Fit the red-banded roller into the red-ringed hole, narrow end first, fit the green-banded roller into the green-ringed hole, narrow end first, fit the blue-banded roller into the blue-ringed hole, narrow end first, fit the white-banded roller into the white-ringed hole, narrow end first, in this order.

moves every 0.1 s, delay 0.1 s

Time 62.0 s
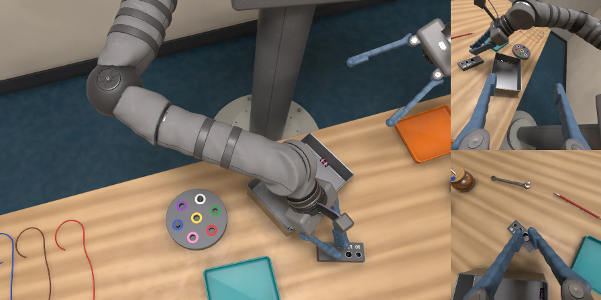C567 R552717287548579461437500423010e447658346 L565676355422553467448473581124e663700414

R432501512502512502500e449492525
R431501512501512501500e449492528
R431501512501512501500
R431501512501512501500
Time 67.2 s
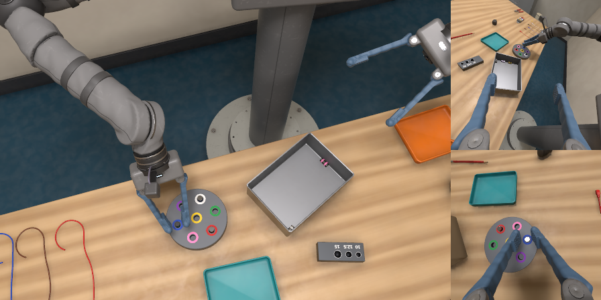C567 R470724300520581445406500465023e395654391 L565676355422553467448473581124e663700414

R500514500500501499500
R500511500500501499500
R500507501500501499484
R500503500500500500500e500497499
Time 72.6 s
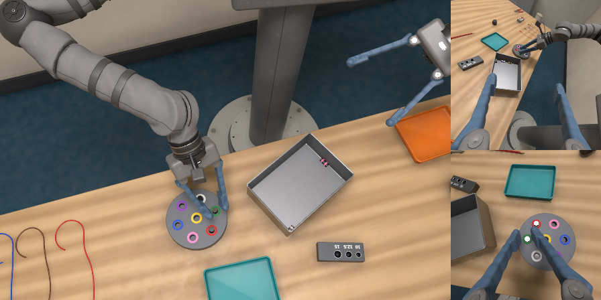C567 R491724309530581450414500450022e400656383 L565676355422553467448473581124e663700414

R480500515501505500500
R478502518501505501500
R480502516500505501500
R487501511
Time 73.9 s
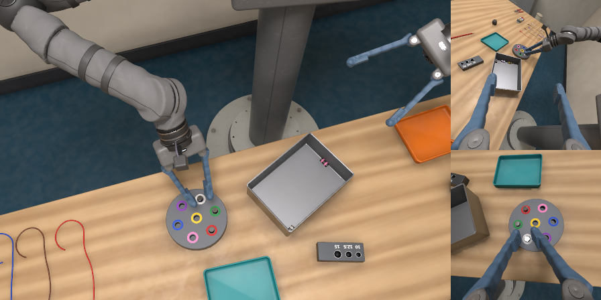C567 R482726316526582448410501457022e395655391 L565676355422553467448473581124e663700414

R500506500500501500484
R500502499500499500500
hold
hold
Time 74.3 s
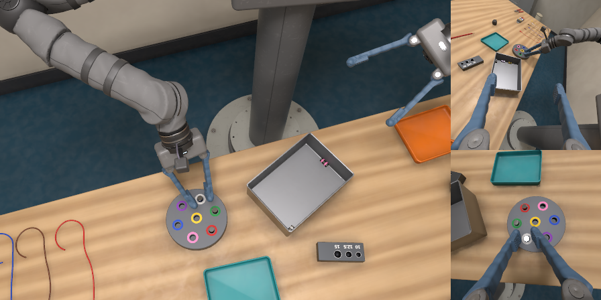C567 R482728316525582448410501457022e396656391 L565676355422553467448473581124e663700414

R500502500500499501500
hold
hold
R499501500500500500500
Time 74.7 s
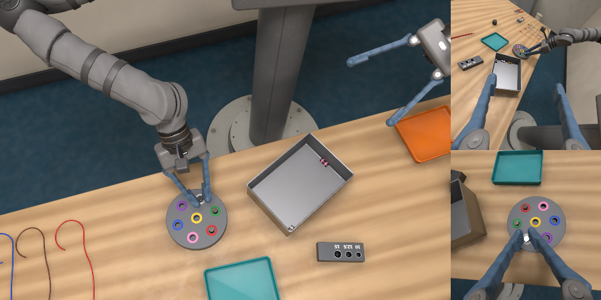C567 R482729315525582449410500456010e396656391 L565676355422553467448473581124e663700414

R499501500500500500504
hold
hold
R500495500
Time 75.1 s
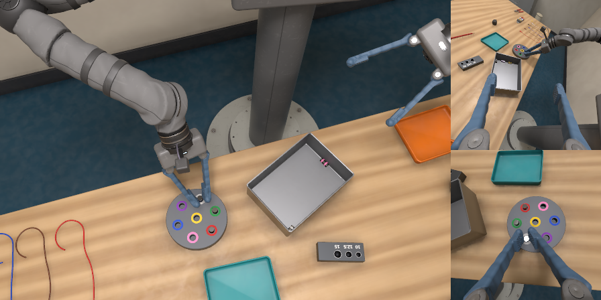C567 R482729316525582448410500456010e396656391 L565676355422553467448473581124e663700414

R500489500
R500481500
R499477499e498489502
R495480494500501500500
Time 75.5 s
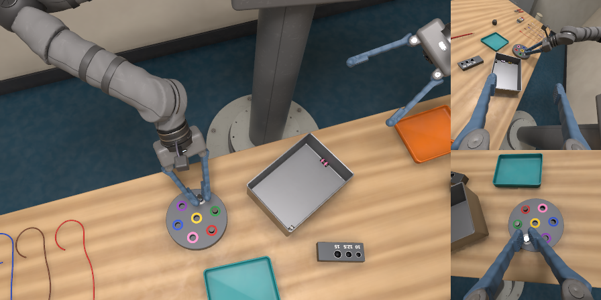C567 R482725316525582448410500456010e395655391 L565676355422553467448473581124e663700414

R488487485499503499500
R477496472499505499500
R469502462499507499500
R469504463499507500500
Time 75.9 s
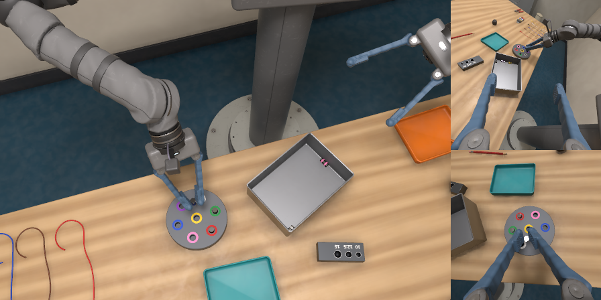C567 R478721310524581447409500459010e395652392 L565676355422553467448473581124e663700414

R476504470499506500500
R485502483
hold
hold
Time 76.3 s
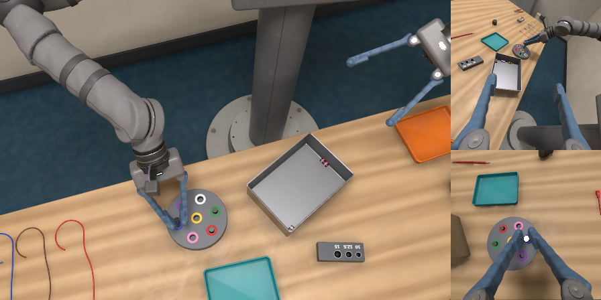C567 R470722301521581445407500465010e395653391 L565676355422553467448473581124e663700414

hold
hold
R500502500
R500504500
R500508500
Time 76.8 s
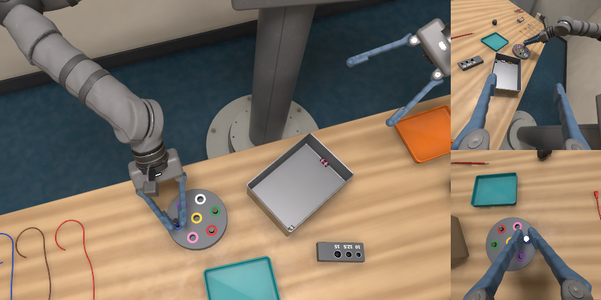C567 R470722300521581445406500465010e395653391 L565676355422553467448473581124e663700414

R500511500
R500513500
R500514500
R500512500
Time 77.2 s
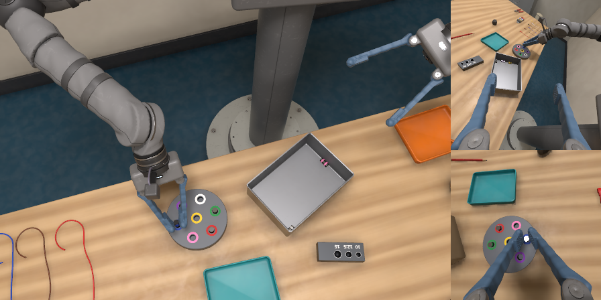C567 R470726300521581445406500465010e395654391 L565676355422553467448473581124e663700414

R500508500
hold
R500502500
hold
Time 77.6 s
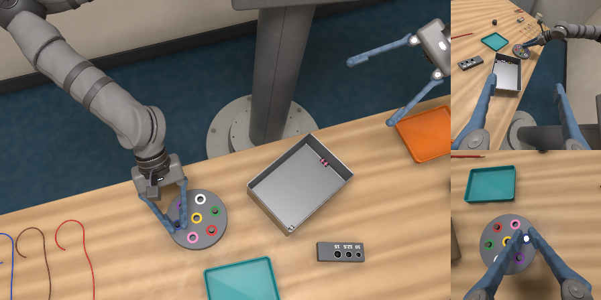C567 R470728300521581445406500465010e396655390 L565676355422553467448473581124e663700414

hold
R500500500500500500512
hold
hold
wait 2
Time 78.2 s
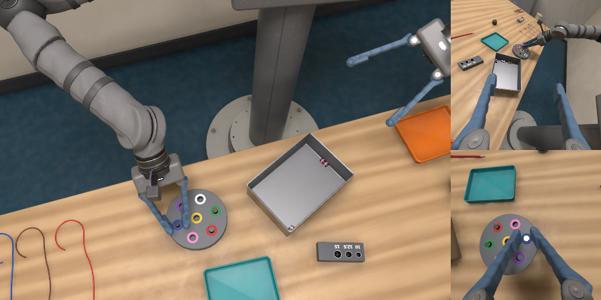C567 R470728300521581445406500465023e396655390 L565676355422553467448473581124e663700414

R500497500
R500493500
R501487500
R502483500500500500497
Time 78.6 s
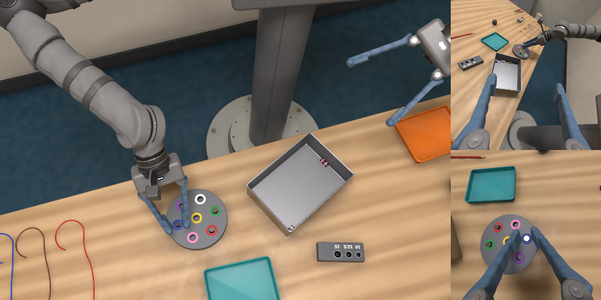C567 R470727300521581445406500465022e396655390 L565676355422553467448473581124e663700414

R507485501500499500500
R515489503501498501500e504495491
R531493506502495501500e510497481
R547492508503493502500
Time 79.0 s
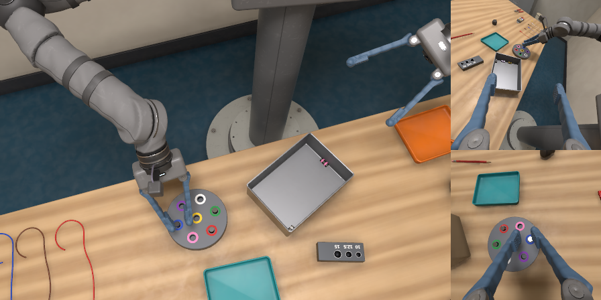C567 R472723301521581446407500464020e396653390 L565676355422553467448473581124e663700414

R559491511503491502500
R565490513504491503500
R567490513504490503500
R568489513504490502500e536497455
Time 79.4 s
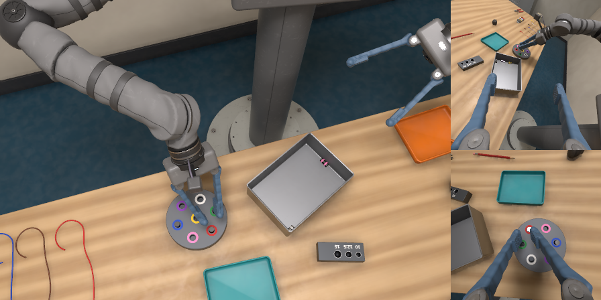C567 R491720305524584451411499455019e402653379 L565676355422553467448473581124e663700414

R568489513504489502500e539495456
R568489514504489502500e542494457
R568489514504489502500e546494459
R567489513503490501500e548494462
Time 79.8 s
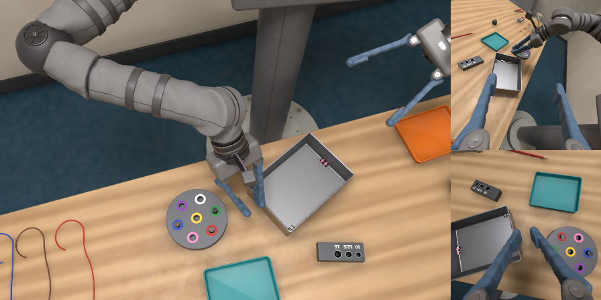C567 R514716309527586458417499444019e415652365 L565676355422553467448473581124e663700414

R561491512503491501500
R553493510502492500500
R537502508502494500500
R523510505501496500500
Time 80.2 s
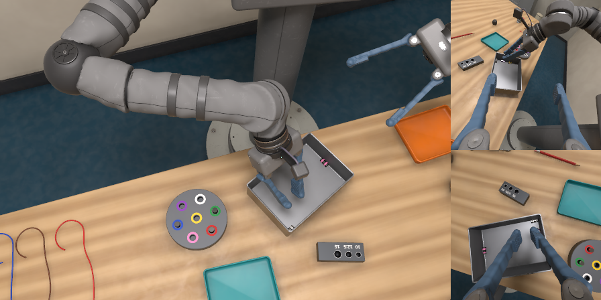C567 R533713313530588463423500436019e430650353 L565676355422553467448473581124e663700414

R510515502
R504515501
R501510500
hold
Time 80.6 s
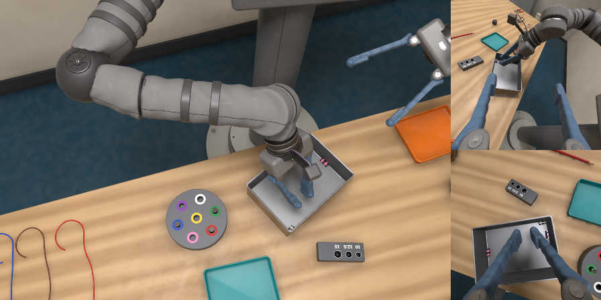C567 R537718314531588465425500434019e435653351 L565676355422553467448473581124e663700414

R500502500
hold
hold
hold
R499503499503500502500
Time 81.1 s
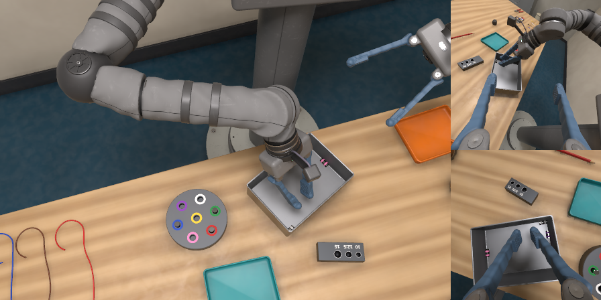C567 R537719314531588465425500434019e435654351 L565676355422553467448473581124e663700414

R497508497507500506500
R493517494514500512500
R490524492520500518500
R489527491524500521500
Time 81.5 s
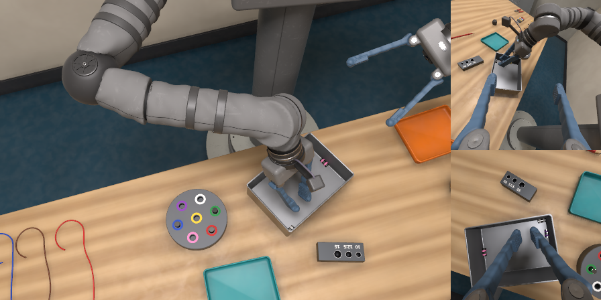C567 R536722313523593473425500434019e438653349 L565676355422553467448473581124e663700414

R490527492524500520500
R493523493518500515500
R495519495511500510500
R497513496505500505500
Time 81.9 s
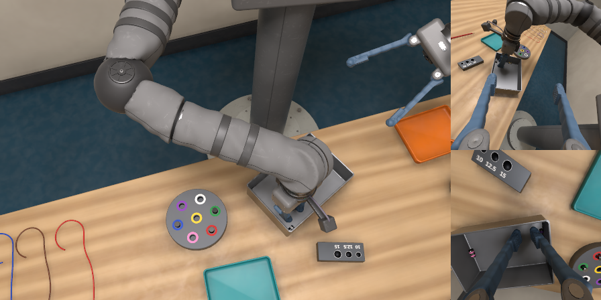C567 R533731310503600497425501434019e454650343 L565676355422553467448473581124e663700414

R499509497
R502505497
R504503497
R506501499
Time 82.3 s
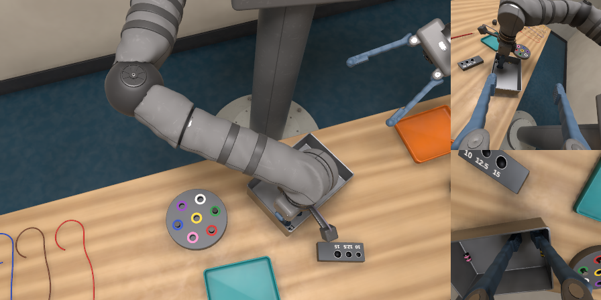C567 R533734309500600500425500434019e458651342 L565676355422553467448473581124e663700414

R507501502
R509500503
R510500503
R511500502
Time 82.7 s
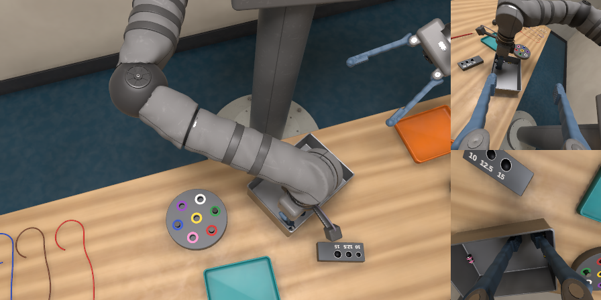C567 R535734310500600500425500434019e460651342 L565676355422553467448473581124e663700414

R510499500
R507497501
R504494502
R502493503497500497500
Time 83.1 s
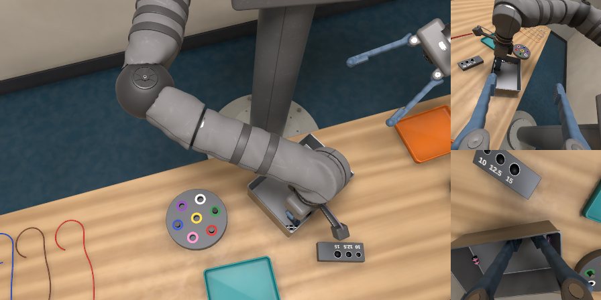C567 R538733310500600500425500434019e463651342 L565676355422553467448473581124e663700414

R500493504493500493500
R499492505486500488500
R498491506481500484500
R499490507481500484500
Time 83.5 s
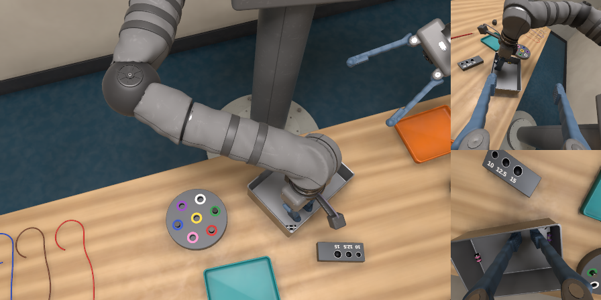C567 R538731311508599490425500434019e457651343 L565676355422553467448473581124e663700414

R500491506485500486500
R500494504
R500497502496500496500
hold
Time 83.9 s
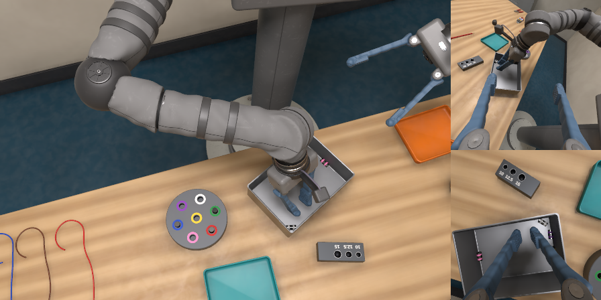C567 R538728313522594475425500434019e443654347 L565676355422553467448473581124e663700414

hold
hold
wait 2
R498502496503500505500
R495504491506500512500
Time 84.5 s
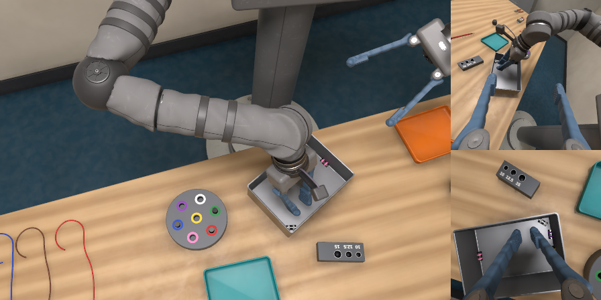C567 R538728313522594474425500434019e442655348 L565676355422553467448473581124e663700414

R491507483510501522500
R487507478513501530500
R487506479513502529500
R490503484511501524500
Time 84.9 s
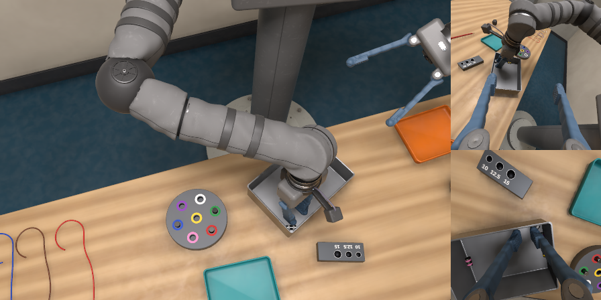C567 R535731308499599485426489434019e455649343 L565676355422553467448473581124e663700414

R494504491506501515500
R497505496
R499505503
R499503510
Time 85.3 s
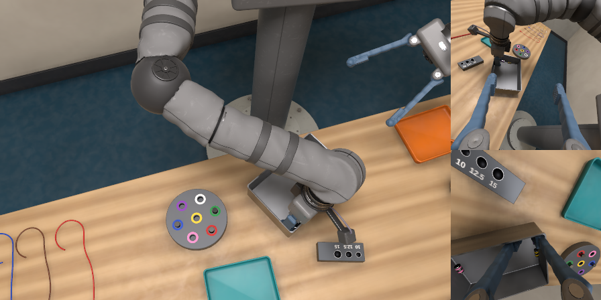C567 R533732305482598492427481434019e471645341 L565676355422553467448473581124e663700414

R500501515
R500501516
R500499512
R500496506501500499500
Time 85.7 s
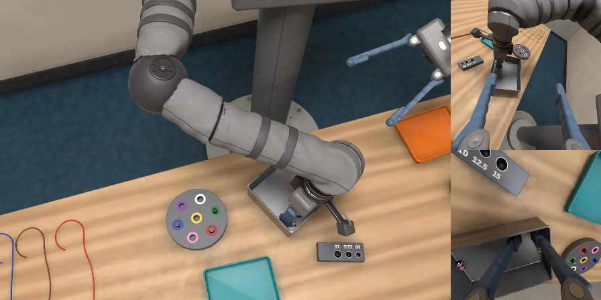C567 R533732309481598492427481434020e470644341 L565676355422553467448473581124e663700414

R501495498503500497500
R503496492504500495500
R504498489506501494500
R504500489506501493500
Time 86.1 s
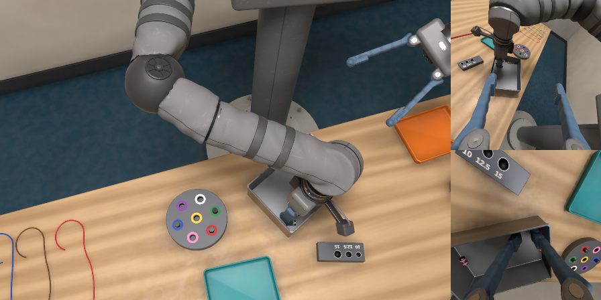C567 R533731308484599495427485433019e468644341 L565676355422553467448473581124e663700414

R503502491
R502505496502500497500
R500505507
R500503516
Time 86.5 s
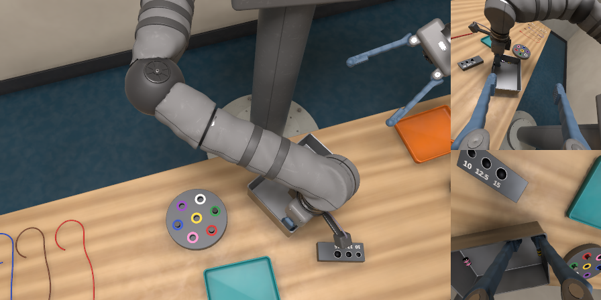C567 R534732306489599500426492433019e468646341 L565676355422553467448473581124e663700414

R499501523
R499501525
R499499519
R499496511
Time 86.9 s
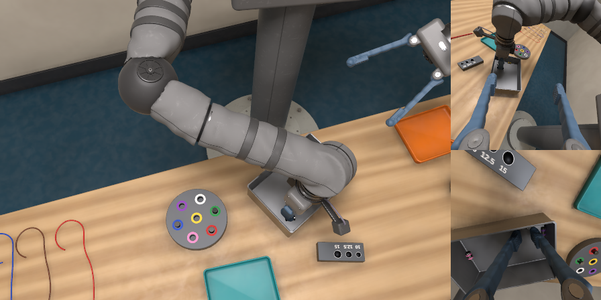C567 R534731313490599499426492433020e465646341 L565676355422553467448473581124e663700414

R500496499501500497500
R501496492501500494500
R501499488501500492500
R501500487500500492500
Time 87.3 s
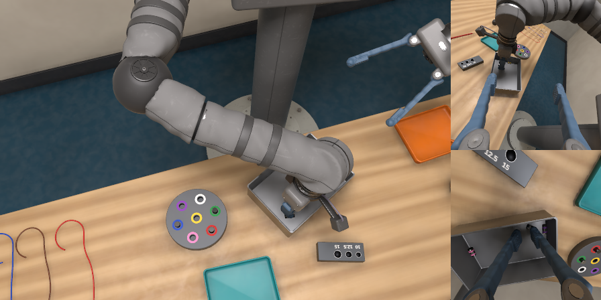C567 R534730313493600500426495433019e463646341 L565676355422553467448473581124e663700414

R501503490500500494500
R500505495
R499506507
R498503517
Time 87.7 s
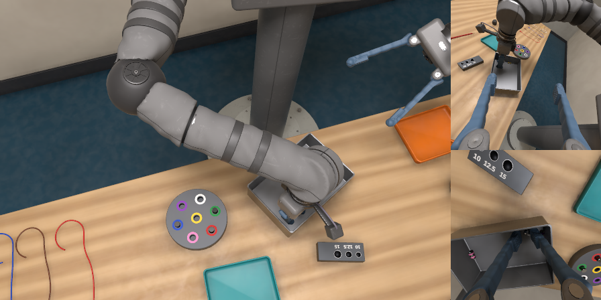C567 R534731310500600500425500433020e460648342 L565676355422553467448473581124e663700414

R496502525
R496501526
R497499520
R498496512500500499509
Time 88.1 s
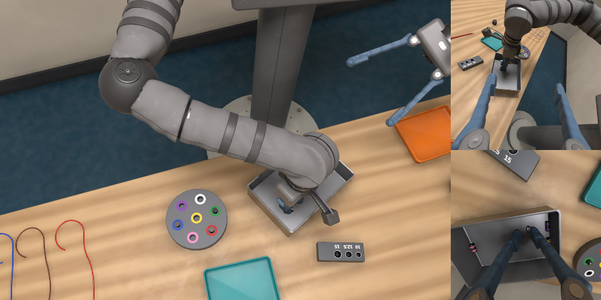C567 R533731317500600499425500433020e456649343 L565676355422553467448473581124e663700414

R499495503496504498500
R499495497490508497500
R500496491481516494500
R500496487473523490500
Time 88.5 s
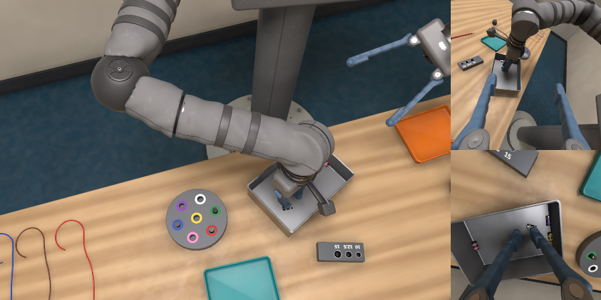C567 R533730318502600493422497437022e453648344 L565676355422553467448473581124e663700414

R499495484468527484500
R500493484467527481500
R501493487472522482500
R502494491479516486500e494499502
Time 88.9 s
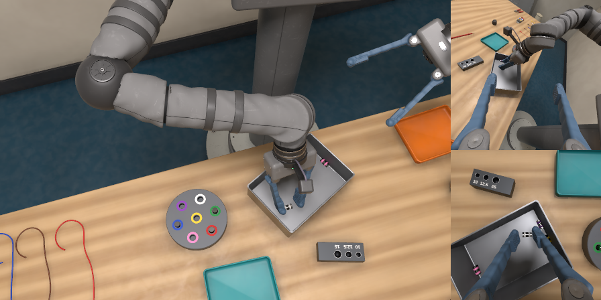C567 R532729313511590458407494464029e445652347 L565676355422553467448473581124e663700414

R501496495488510491500e500489499
hold
hold
R500501500500500500500
